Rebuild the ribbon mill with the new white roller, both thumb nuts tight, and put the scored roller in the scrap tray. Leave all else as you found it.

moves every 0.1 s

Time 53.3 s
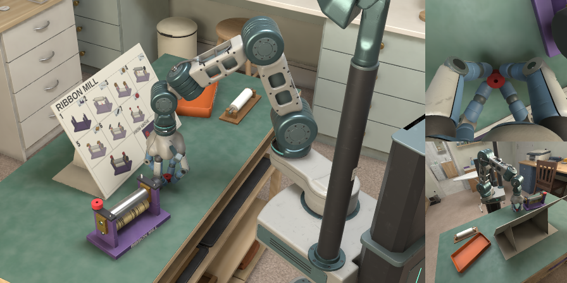C536 R477763568500600500410500543022t500479657i520500657m500520657r479500657e536658573

R501516501500512500500i481499490m501483491r518499491
R500508500500503501500t500510496i481499490m501483491r518499491
Rt500508497i483499492m501486493r516499493
Rt500507498i486499494m502489495r513499494
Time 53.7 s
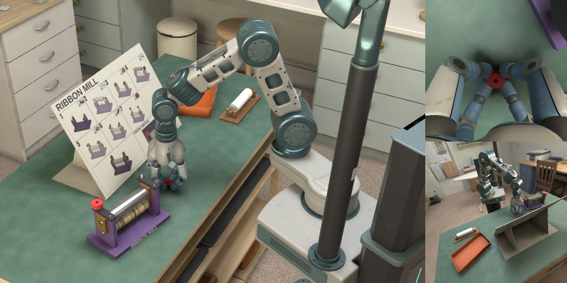C536 R477768569500600500415500553022t500479657i520500657m500520657r479500657e534659573

Rt500507497i486499494m502489495r513499494
Ri486499494m502489495r513499494
Ri486499493m502489495r513499494
R500501500i486499493m502489495r513499494
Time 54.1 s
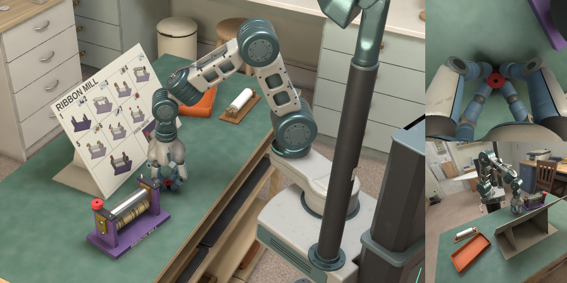C536 R477768569500600500415500553023t500479657i520500658m500521657r479500657e534659573

Ri486499493m502489495r513499494
Ri486499493m502489495r513499494
Rt500508496i484499492m502487493r515499492
Rt500509496i482499491m502485493r517499492
Rt500511495i481499490m502483491r519499490
Rt500505498i490499495m501491496r509499496
Rt500499500i501500500m500501500r499500500
R500499500t500498500i502500500m500502500r498500500
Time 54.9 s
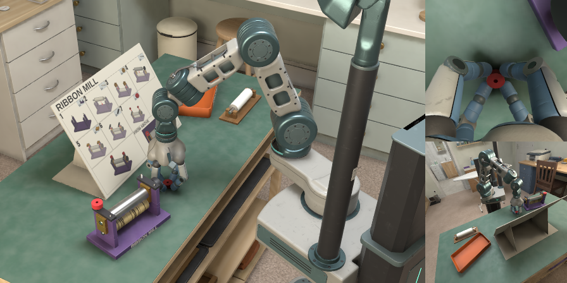C536 R477768569500600500415500553025t500478657i521500658m500522657r477500657e534659573

Rt500496500i504500500m500504500r496500500
R500494500t500490500i512500500m500510500r490500500
R500485500500501500500t500481500i520500499m500519500r482500500
R499474499500506500500t500485500i517500500m500516500
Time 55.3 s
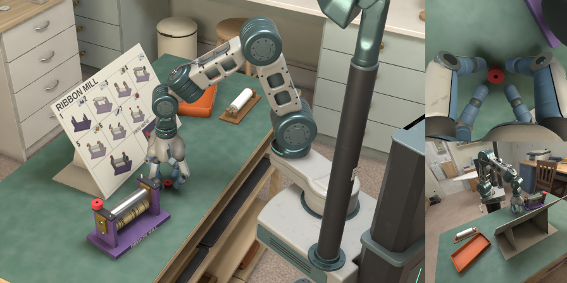C536 R477763569500600500416500554053t500463657i536500658m500535657r465500658e536658573

R497462497500513500500i510500500m500510500
R494455492500519500500i503500500
R490453486500523499500r499500500
R484456478500526499500
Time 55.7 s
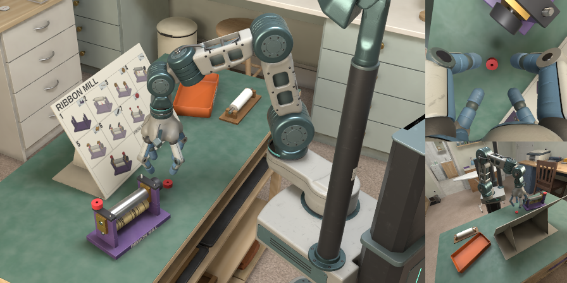C536 R474745564500600500435500576063t500458657i541500658m500541657r458500657e541655571

R478463470500528500500
R474473463500529500500
R470483459500530499500
R468491456500530499500
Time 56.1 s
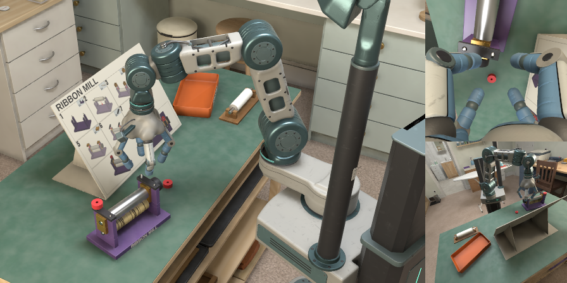C536 R462734549500600500473500596064t500458657i541500658m500541657r458500657e534656563

R467495455500530500500
R468497455500529501500
R468498456500528501500
R469498457500526500500
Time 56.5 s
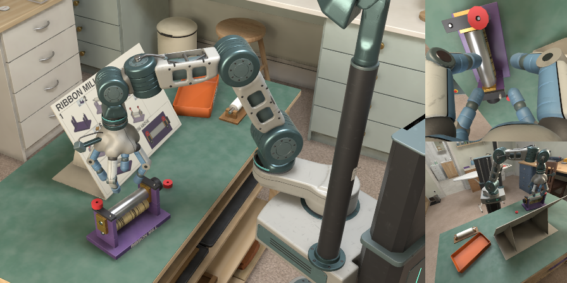C536 R449733529500600500516500599064t500458657i541500658m500541657r458500657e520660551

R469498458500524500500
R473499463500519501500
R480499472500514501500
R488499483500508501500
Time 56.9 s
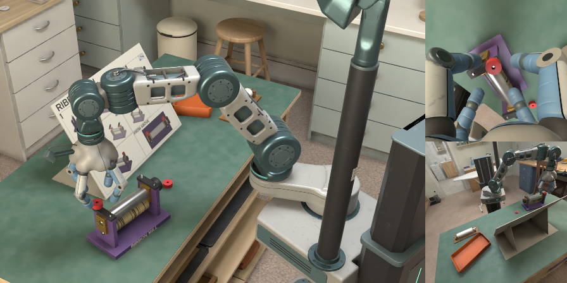C536 R439732515501600500541500591064t500458657i541500658m500541657r458500657e508666538

R495499493500503501500
hold
hold
hold
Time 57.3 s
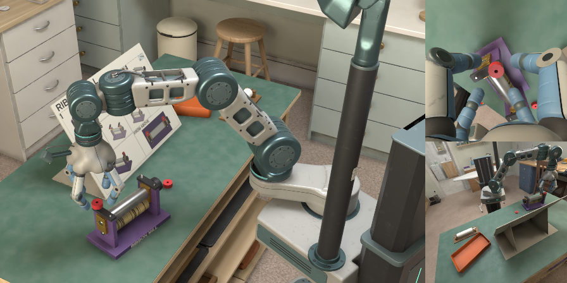C536 R438732514500600500542500591064t500458657i541500658m500541657r458500657e507667537

R500508500500505500500t500511500i488500500m500489500r512500500
R500515501500509500500e499502504
R501517501500506500500t500511500i488500500m500488500r512500500
R501514501t500511500i487500500m500488500r512500500
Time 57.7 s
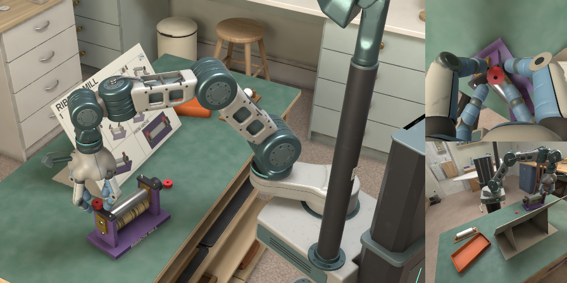C536 R439738514500600500549500587040t500471657i529500658m500530657r471500658e507668538

R500508500t500511500i488500500m500488500r512500500
Rt500506500i495500500m500495500r505500500
Rt500504498i492500496m500492497r508500497
Rt500509495i483500491m500484492r516500492
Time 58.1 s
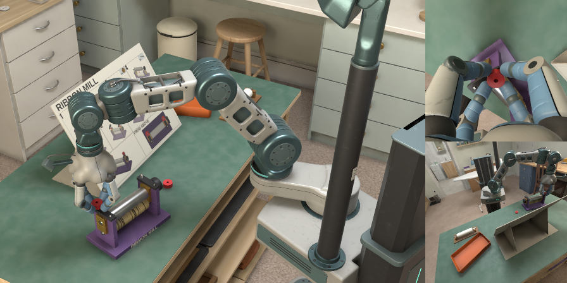C536 R438739514500600500549500587024t500478657i521500657m500521657r479500657e507668538

Rt500511494i481500490m500483491r518500490
R500499500500498500500r517500491
R500498500500487500500t500511495i480500490m500483491r519500490
R500498500500472500500t500512494i478500488m500480489r521500488
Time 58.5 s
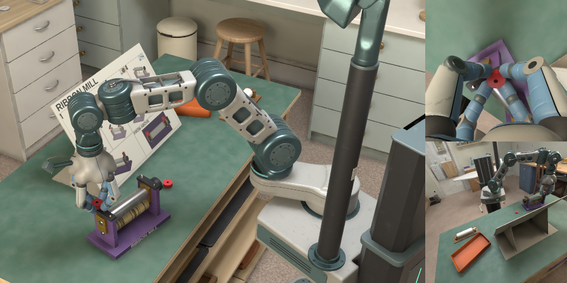C536 R438739514500600500537500593021t500479656i520500657m500520656r480500656e506668538

R500498500500458500500t500511495i481500490m500483491r519500490
R501498500500449500500t500512494i478500488m500480489r521500488
R501498500500445500500t500514493i476500486m500478487r523500487
R501498500500444500500
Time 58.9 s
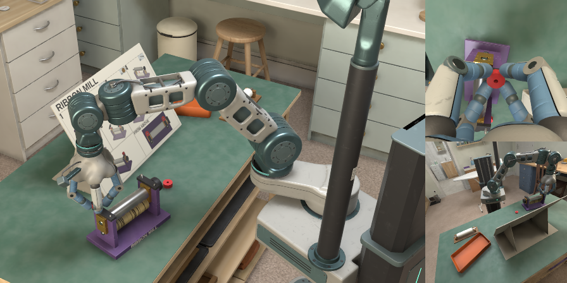C536 R438739514500600501464499593021t500480656i520500657m500519656r480500656e506669539

R501498500500444500500
R501498500500444500500
R501498500500444499500
R501498501500444499500e498506505
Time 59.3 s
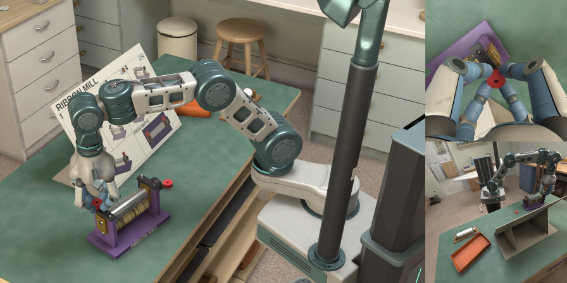C536 R438739514500600500407500537021t500480656i520500657m500519656r480500656e506670539

R501498501500444500500
R501498501500444500500
R501498501500444500500
R501498501500444499500
